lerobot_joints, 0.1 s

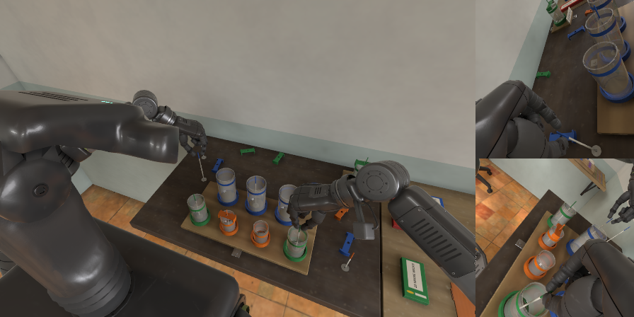R joints 81 72 -65 124 120 -70 -39, 329 -188 140, -2 8 -100, 0 100 8, 0, tips 15 37 124, 16 53 126, 7 44 72, -10 40 64, -21 39 58. L joints 74 56 -55 105 94 -70 -15, 484 187 138, 4 -6 -100, -50 86 -7, 4, tips 15 -33 124, 15 -61 126, 7 -44 74, -10 -40 66, -22 -40 59. Torso joints 254. Base. Camera -5 -198 652, 66 32 -68, 39 -92 -6
{"right_j1.pos": 80.9, "right_j2.pos": 71.6, "right_j3.pos": -65.3, "right_j4.pos": 124.3, "right_j5.pos": 119.8, "right_j6.pos": -70.0, "right_j7.pos": -39.2, "right_grip.pos": 0, "right_thumb_x.pos": 14.8, "right_thumb_y.pos": 37.2, "right_thumb_z.pos": 124.3, "right_index_x.pos": 16.4, "right_index_y.pos": 53.1, "right_index_z.pos": 125.8, "right_middle_x.pos": 6.7, "right_middle_y.pos": 43.9, "right_middle_z.pos": 72.1, "right_ring_x.pos": -9.6, "right_ring_y.pos": 40.1, "right_ring_z.pos": 64.1, "right_little_x.pos": -21.3, "right_little_y.pos": 39.4, "right_little_z.pos": 58.2, "left_j1.pos": 74.3, "left_j2.pos": 55.9, "left_j3.pos": -55.4, "left_j4.pos": 105.5, "left_j5.pos": 93.7, "left_j6.pos": -70.2, "left_j7.pos": -14.7, "left_grip.pos": 4, "left_thumb_x.pos": 15.0, "left_thumb_y.pos": -33.2, "left_thumb_z.pos": 124.0, "left_index_x.pos": 15.4, "left_index_y.pos": -60.8, "left_index_z.pos": 125.8, "left_middle_x.pos": 6.5, "left_middle_y.pos": -43.7, "left_middle_z.pos": 74.1, "left_ring_x.pos": -10.1, "left_ring_y.pos": -40.1, "left_ring_z.pos": 65.8, "left_little_x.pos": -21.7, "left_little_y.pos": -39.5, "left_little_z.pos": 59.5, "t1.pos": 253.6, "forward.pos": 0.0, "left.pos": 0.0, "turn_left.pos": 0.0}

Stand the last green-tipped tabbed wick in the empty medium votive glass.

{"right_j1.pos": 79.9, "right_j2.pos": 71.9, "right_j3.pos": -65.7, "right_j4.pos": 124.7, "right_j5.pos": 118.9, "right_j6.pos": -69.0, "right_j7.pos": -39.9, "right_grip.pos": 0, "right_thumb_x.pos": 14.8, "right_thumb_y.pos": 38.7, "right_thumb_z.pos": 124.0, "right_index_x.pos": 16.4, "right_index_y.pos": 51.3, "right_index_z.pos": 125.2, "right_middle_x.pos": 6.6, "right_middle_y.pos": 43.9, "right_middle_z.pos": 72.8, "right_ring_x.pos": -9.6, "right_ring_y.pos": 40.2, "right_ring_z.pos": 63.9, "right_little_x.pos": -21.1, "right_little_y.pos": 39.4, "right_little_z.pos": 58.7, "left_j1.pos": 74.2, "left_j2.pos": 55.9, "left_j3.pos": -55.4, "left_j4.pos": 105.5, "left_j5.pos": 93.7, "left_j6.pos": -70.1, "left_j7.pos": -14.7, "left_grip.pos": 4, "left_thumb_x.pos": 15.0, "left_thumb_y.pos": -32.9, "left_thumb_z.pos": 124.1, "left_index_x.pos": 15.1, "left_index_y.pos": -61.0, "left_index_z.pos": 125.8, "left_middle_x.pos": 6.5, "left_middle_y.pos": -43.6, "left_middle_z.pos": 73.3, "left_ring_x.pos": -10.1, "left_ring_y.pos": -40.1, "left_ring_z.pos": 65.1, "left_little_x.pos": -21.5, "left_little_y.pos": -39.5, "left_little_z.pos": 59.5, "t1.pos": 253.6, "forward.pos": -0.1, "left.pos": 0.1, "turn_left.pos": 0.0}
